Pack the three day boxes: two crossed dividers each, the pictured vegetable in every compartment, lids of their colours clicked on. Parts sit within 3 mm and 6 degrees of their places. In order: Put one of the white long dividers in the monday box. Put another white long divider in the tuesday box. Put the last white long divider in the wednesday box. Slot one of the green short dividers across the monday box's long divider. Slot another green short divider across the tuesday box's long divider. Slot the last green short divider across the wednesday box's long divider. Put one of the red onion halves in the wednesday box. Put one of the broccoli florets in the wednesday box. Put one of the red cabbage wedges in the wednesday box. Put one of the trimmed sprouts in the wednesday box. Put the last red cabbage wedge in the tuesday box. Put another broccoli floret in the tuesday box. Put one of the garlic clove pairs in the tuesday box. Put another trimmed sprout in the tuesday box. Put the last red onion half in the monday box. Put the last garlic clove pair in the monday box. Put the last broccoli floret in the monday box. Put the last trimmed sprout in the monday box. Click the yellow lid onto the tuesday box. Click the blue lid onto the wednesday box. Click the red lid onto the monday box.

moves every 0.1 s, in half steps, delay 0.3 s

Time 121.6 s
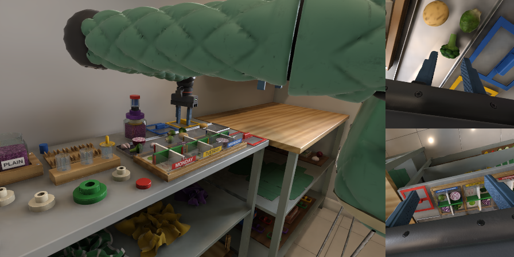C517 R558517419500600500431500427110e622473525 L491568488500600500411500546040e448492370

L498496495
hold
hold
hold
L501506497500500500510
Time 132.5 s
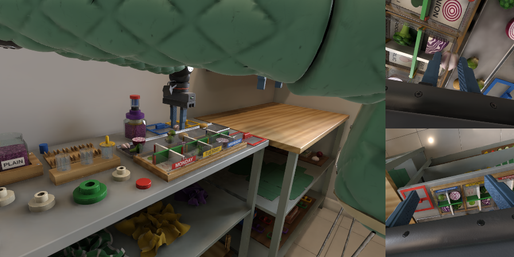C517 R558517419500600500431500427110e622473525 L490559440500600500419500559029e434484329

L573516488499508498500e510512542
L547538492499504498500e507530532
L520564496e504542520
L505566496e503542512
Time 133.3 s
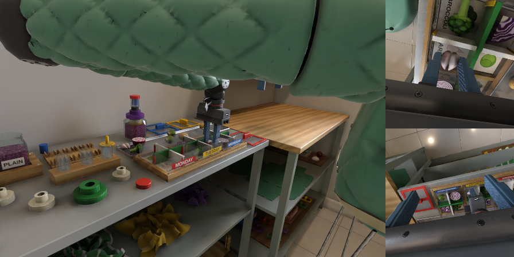C517 R558517420500600500431500427110e622473525 L518572436500600500426500567029e438491344

hold
hold
L502498499500502500504
hold
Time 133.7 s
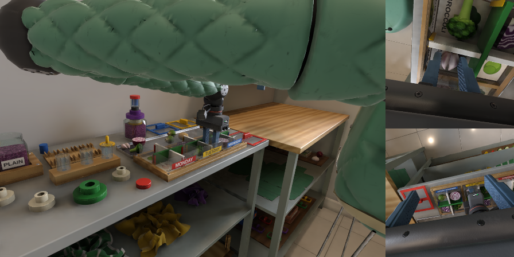C517 R558517419500600500431500427110e622473525 L518576436500600500426500567029e438494344

L501496497
hold
hold
hold
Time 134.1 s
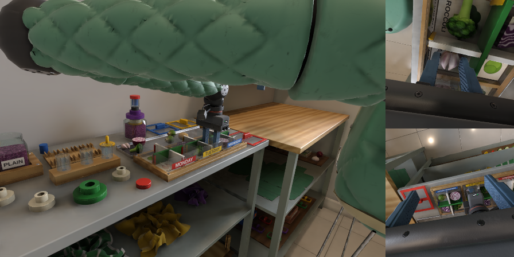C517 R558517419500600500431500427110e622473525 L518576436500600500427501568033e438494344

L500484500
L500468500
L501452497
L498442501
L485444515
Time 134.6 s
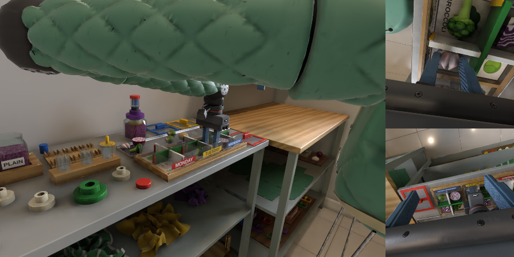C517 R558517419500600500431500427110e622473525 L518576436500600500427501568033e438493344

L467456534500502500500
L451474552500506500500e503488512
L439488564500506500500e507494521
L435496570500506500500e507504525
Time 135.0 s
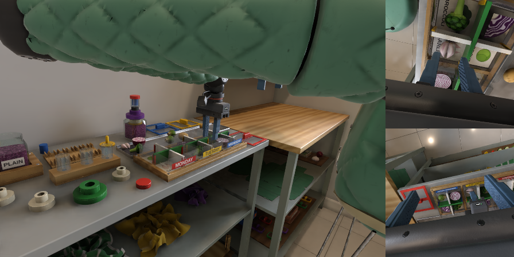C517 R558517419500600500431500427110e622473525 L516564438500600500427500568033e437488343

Re503514503 L437500569501508502500e510512528
L436494568503506501500e510506528
L434500568501506502500e511514535
L435496570501506502500e512510538
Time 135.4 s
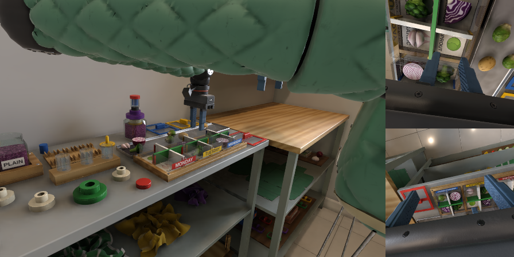C517 R558518419500600500431500427110e622473525 L505561450501600499429501570033e438486346

L439506564503506501500e515516544
L449524553500506500500e513526536
L459526542500504500500
L477526523501504502500
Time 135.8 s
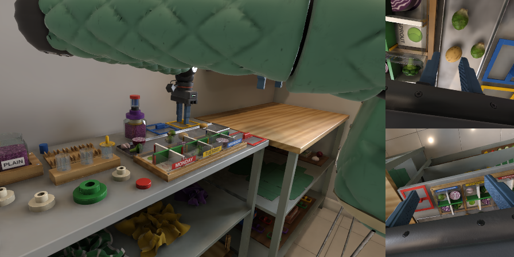C517 R558517420500600500431500427110e622473525 L489560467500600499433501574033e441486353

L491516508
L499512498
hold
hold
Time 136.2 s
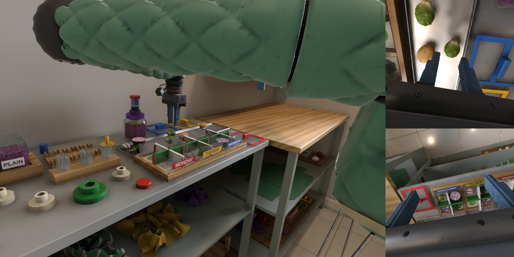C517 R558517420500600500431500427110e622474525 L480566477500600499436501577033e443490358

hold
hold
hold
L500498496
hold
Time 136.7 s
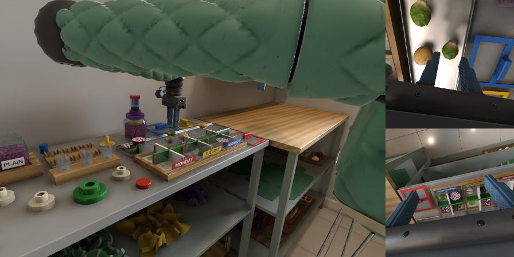C517 R558517420500600500431500427110e622474525 L480568477500600500436500577033e443491358

hold
hold
L499506498500500500510e502506510
L499514498500498500500
L501514497
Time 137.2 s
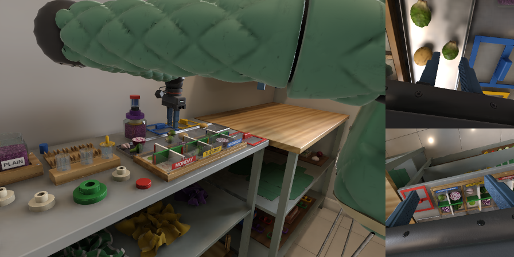C517 R558517420500600500431500427110e622474525 L480568477500600500436500577033e443491358

L500514496
L499518498
L501526497
L501524497
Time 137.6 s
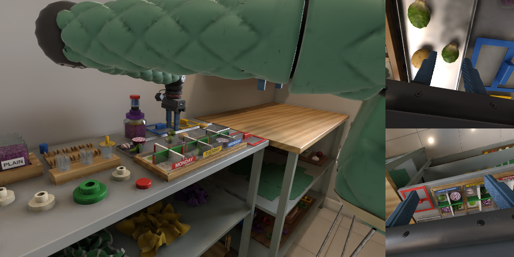C517 R558517420500600500431500427110e622473525 L480571477500600499435500576043e443491359

L499516498
L501508497
hold
hold
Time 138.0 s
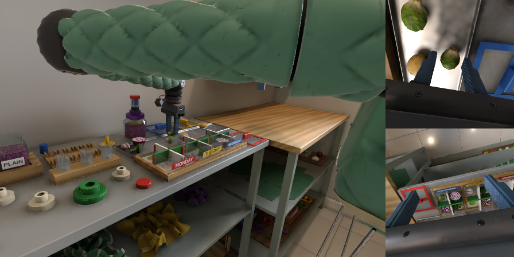C517 R558517420500600500431500427110e622473525 L480577477500600499435500576043e443494359

hold
L499496498502500499482
hold
hold
hold
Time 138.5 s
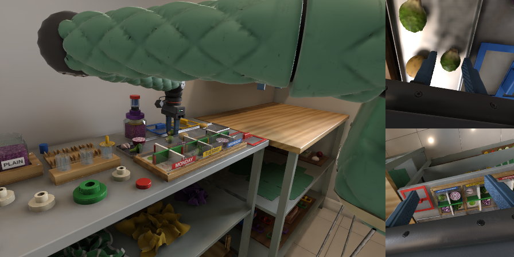C517 R558517420500600500431500427110e622473525 L480578477500600500435500576043e443495359

hold
hold
L501486497
L501466497
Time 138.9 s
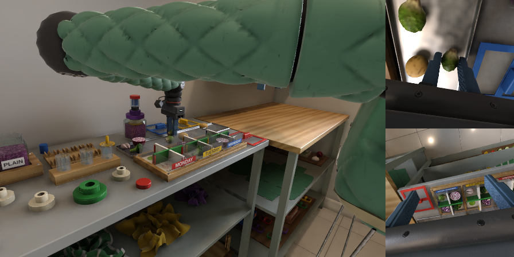C517 R558517420500600500431500427110e622473525 L480578477500600500435500576027e443495359

L504442494500498500500e501474506
L511422486500496500500e499462498
L525422472500494500500e496468491
L542440451500492500500e493478479
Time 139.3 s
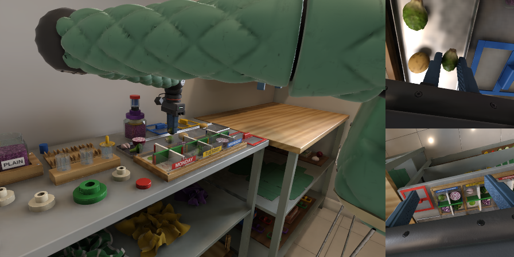C517 R558517420500600500431500427110e622473525 L480575477500600500435500576026e443494358

L556466438500494500500e491488475
L561488430500494500500e490504472
L562490431500492500500e491500475
L564500428499492498500e491506475
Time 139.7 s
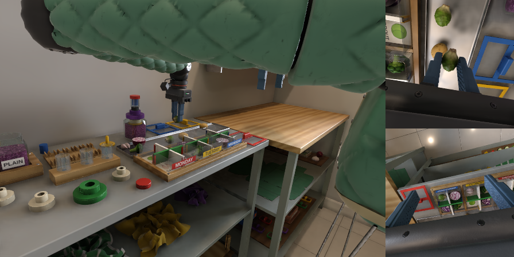C517 R558518419500600500431500427110e622473525 L487560469500600500432500573026e441485354

L559508435499494498500e495508485
L545518449497496499500
L529538467
L513562485500498500500
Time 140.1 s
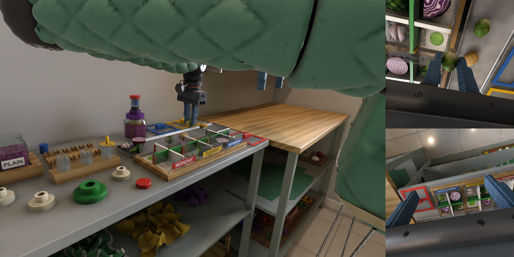C517 R558517419500600500431500427110e622473525 L500559455500600501428500569026e439484347

L504566494
L499550498
L500526500
L501510497
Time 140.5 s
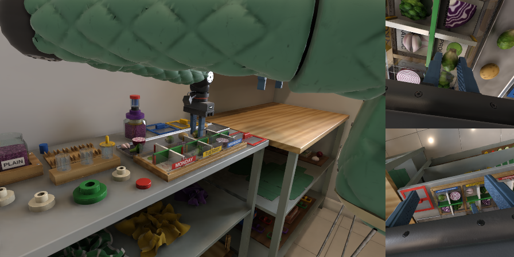C517 R558517419500600500431500427110e622473525 L505570449500600500427500568026e438488345

hold
hold
hold
L502498499500500500510
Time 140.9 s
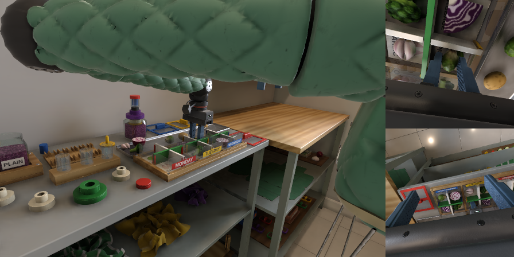C517 R558517419500600500431500427110e622473525 L505575449500600500427500568026e438493346

hold
hold
hold
hold
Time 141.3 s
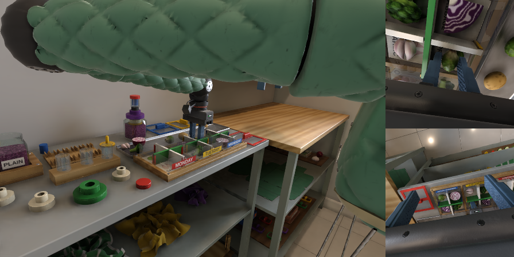C517 R558517419500600500431500427110e622473525 L505575449500600500427500568036e438493346

hold
Re503510501 L499458498e500480500
Re503510501 L495424498500502500500e498460495
L472426495500512500500
L444452492500522500500
L414474492500528500500
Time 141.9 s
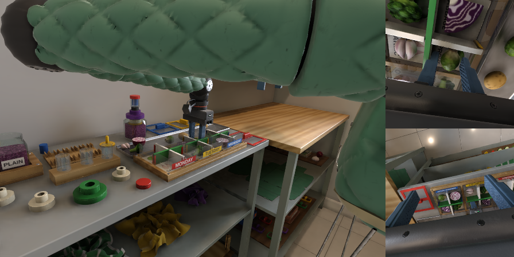C517 R558517420500600500431500427110e622473525 L505573449500600500427500568036e438491346

L394488492500534500500
L390498489500536500500e490502452
L389498490500536500500
L393498490500536500500
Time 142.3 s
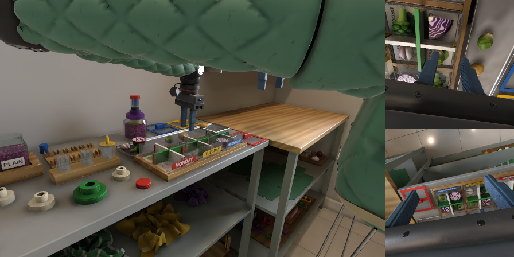C517 R558517419500600500431500427110e622473525 L493561448500600500437500578036e436485338

L394500492500536500500
L406514491500532500500e496512482
L425524494501526502500
L453528497501518502500
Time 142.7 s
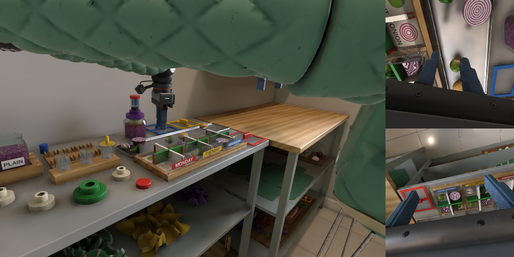C517 R558517419500600500431500427110e622474525 L472561447500600500457500590036e434485327

L481528497501512502500
L496514500
hold
hold
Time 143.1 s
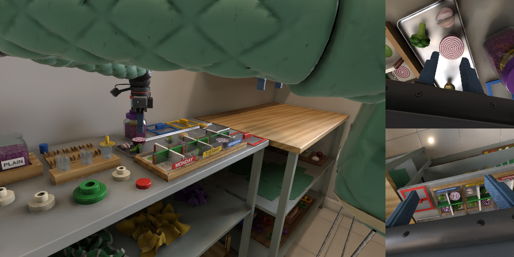C517 R558517419501600500431500427110e622474525 L452566445501600500480500598036e433488322

hold
hold
hold
hold
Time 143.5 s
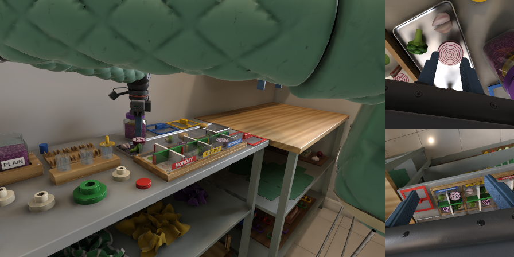C517 R558517419500600500431500427110e622474525 L451568445500600500482500598036e433489322

L504496500
hold
L503496501
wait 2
L502506499500484500521
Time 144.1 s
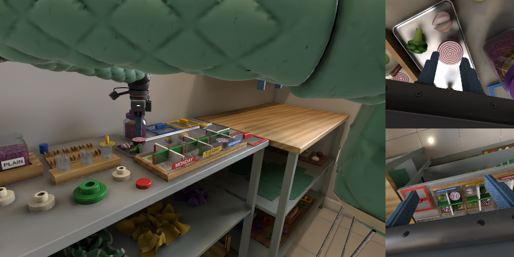C517 R558517419500600500431500427110e622474525 L452568445500600500482500598036e433489322

L502516499500470500500
L502520499500466500500
L503518501500470500500
L503516501500482500500e502512514
L502514499e502508514
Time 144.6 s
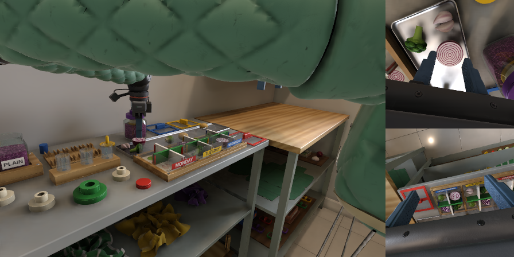C517 R558517419500600500431500427110e622474525 L452570445500600500471500596055e433490322

hold
hold
L502498499
hold
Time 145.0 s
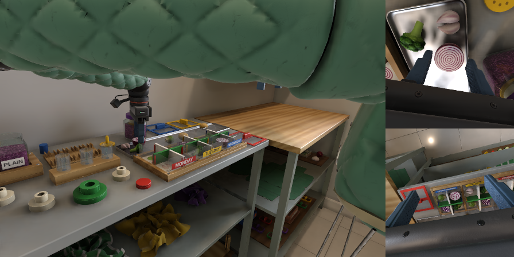C517 R558517419500600500431500427110e622473525 L452574446500600500458500591057e433492323

L502498499500500500486
hold
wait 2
L502492499
L502474499
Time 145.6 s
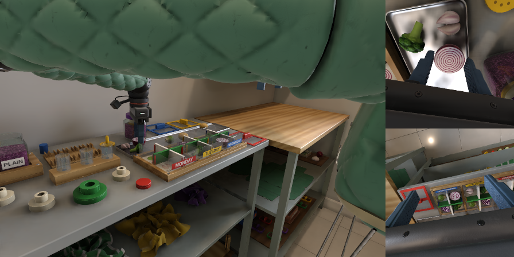C517 R558517419500600500431500427110e622473525 L451575446500600500458500591051e433492323

L504454498
L510430493500506500500
L519418487500512500500e500468496
L539428474500514500500e500466491
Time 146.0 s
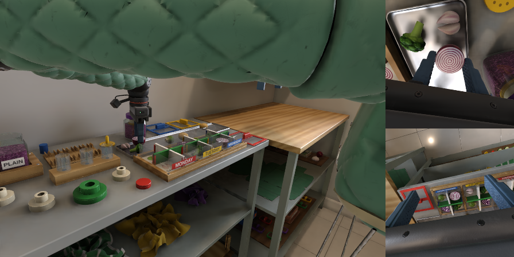C517 R558517419500600500431500427110e622473525 L451574446500600500458500591046e433491323

L557448462500514500500
L570474452500514500500
L575490447500516500500
L576498445498516501500e498502481
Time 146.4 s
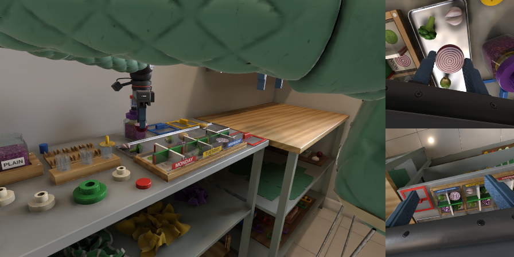C517 R558517419500600500431500427110e622473525 L456558443500600500464500593046e433484319

L575502447497514499500e499502487
L564510457499512498500e499512494
L547524468500510500500e498518495
L527542482e500524509
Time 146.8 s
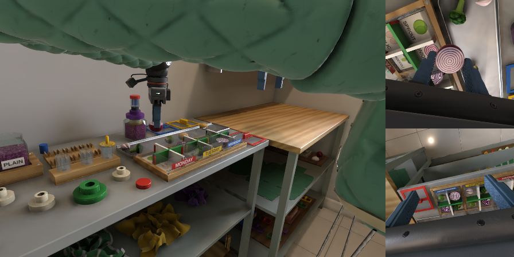C517 R558517419500600500431500427110e622474525 L472555431499600500475500597046e433482313

L509552496
L503550501
L502546499
L501530497
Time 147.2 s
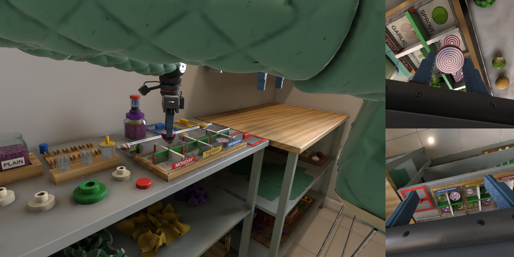C517 R558517419500600500431500427110e622473525 L482561424500600500482500598046e432485310

L503518497
L502506499
hold
hold
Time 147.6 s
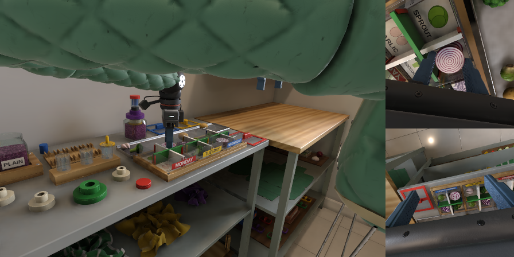C517 R558517419500600500431500427110e622473525 L482571424500600500482500598046e432490311

hold
L502496499500500500503
hold
L502492499
L502484499
L502482499
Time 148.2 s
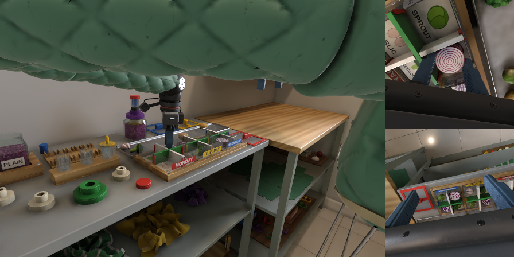C517 R558517419500600500431500427110e622473525 L482572424500600500482500598046e432491312

hold
hold
hold
L502472499500500500496
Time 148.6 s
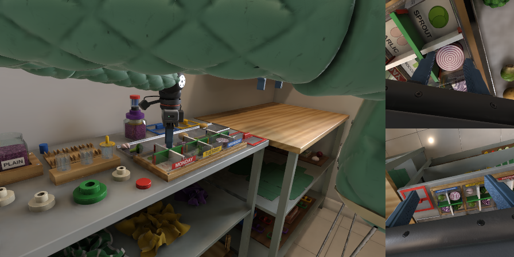C517 R558517419500600500431500427110e622473525 L481570424500600500482500598049e432490311

L500448500500502500500
L483446505500514500500
L462458512500528500500
L446476517500536500500e501492502
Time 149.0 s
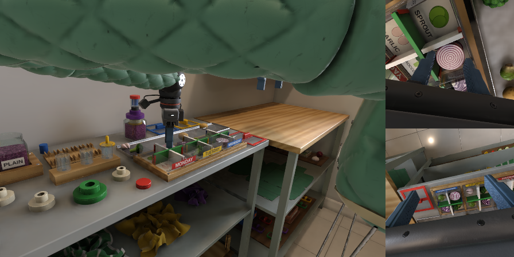C517 R558517419500600500431500427110e622473525 L482570424500600500482500598049e432489311

L439488520500538500500e500494504
L435494522500538500500e500502511
L437494521500538500500e500500509
L438500518500538500500
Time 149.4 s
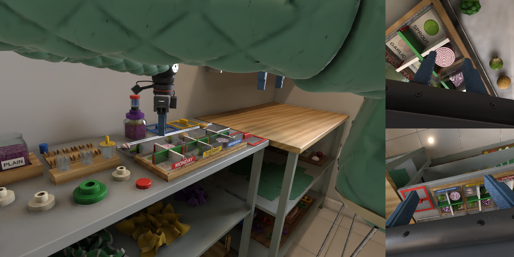C517 R558517419500600500431500427110e622473525 L476560426500600500496500600045e432485309

L437496521501538502500
L435500522501540502500
L437508521500540500500
L444520518500538500500
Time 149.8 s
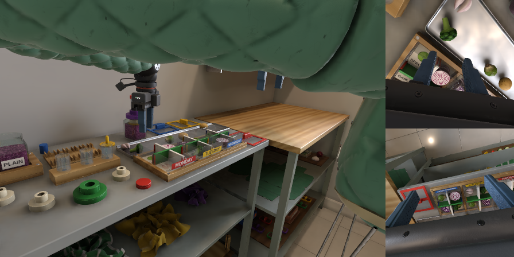C517 R558517419500600500431500427110e622473525 L461559431501600500525500597045e432484310

L456532515501534502500e501516522
L473534508501528502500
L488526503500518500500
L498512501500508500500
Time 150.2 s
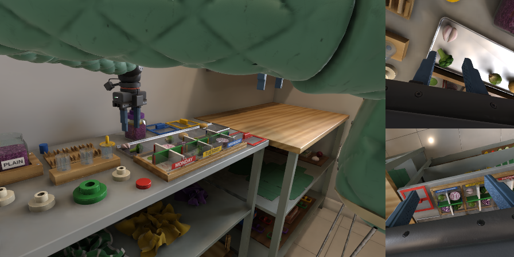C517 R558517419500600500431500427110e622473525 L446562436501600499555500583045e432487312

hold
hold
L503522501501502502494
L501544502
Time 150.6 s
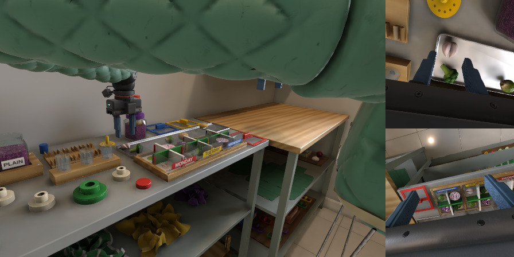C517 R558517419500600500431500427110e622473525 L441568437501600499567500574045e432489313

L501546502500502500500
L501532502
L504516498
hold
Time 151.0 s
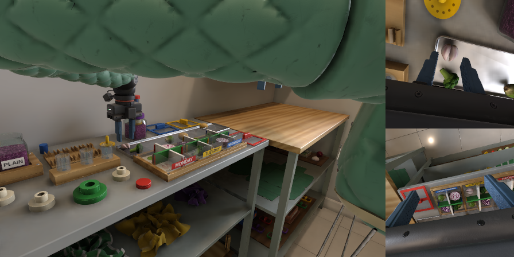C517 R558517419500600500431500427110e622473525 L441572437500600500568500574038e432492314

hold
L503496501500500500488
hold
hold
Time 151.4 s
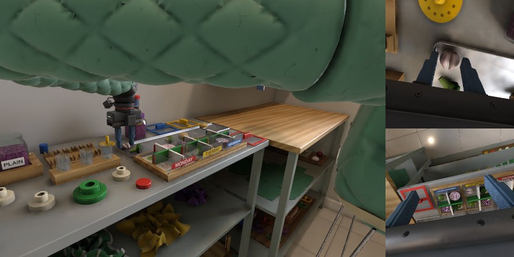C517 R558517419500600500431500427110e622473525 L441578437500600500568500573039e432494314

hold
L502486499
L504466498e500488511
L504446498500492500500e500478504
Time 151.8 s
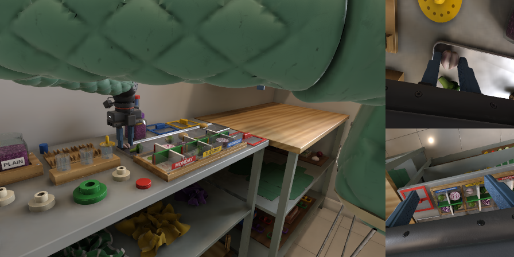C517 R558517419500600500431500427110e622473525 L441578438500600500568500573029e432494314

L507440495500478500500e500482500
L513440490500466500500e500482496
L520448485500462500500e500482496
L529460476500462500500
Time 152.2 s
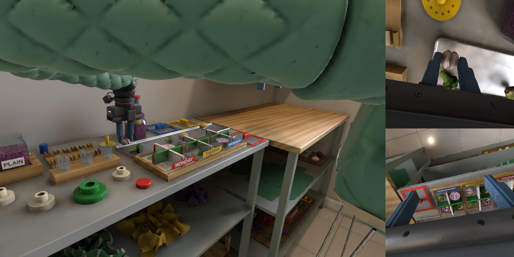C517 R558517419500600500431500427110e622473525 L441574438500600500568500574029e432491314

L535468471500462500500
L542484466498462501500
L543490464498462501500
L543496464500462500500
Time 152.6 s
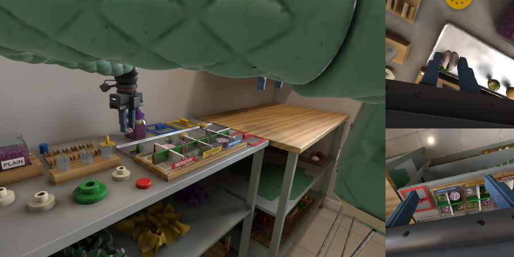C517 R558517419500600500431500427110e622473525 L444562435500600500547500588029e432486309

L543498464500462500500e500502485
L543498464500462500500e501498487
L544496465500462500500
L545498463500462500500
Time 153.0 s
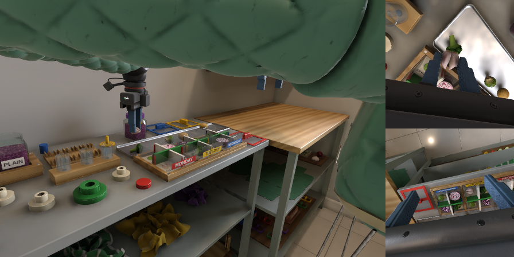C517 R558517419500600500431500427110e622474525 L454559427500600500517500599029e432486303

L542494466500462500500
L544498465499462498500
L543496464499464498500
L543496464500464500500e501498488
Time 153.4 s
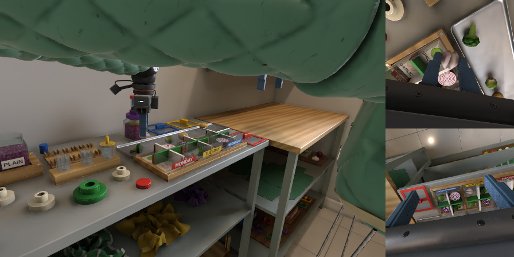C517 R558517419500600500431500427110e622474525 L463559419500600500488500599029e433485298

L544498465498462501500
L544498465498462501500
L545500463500462500500
L542506466500464500500
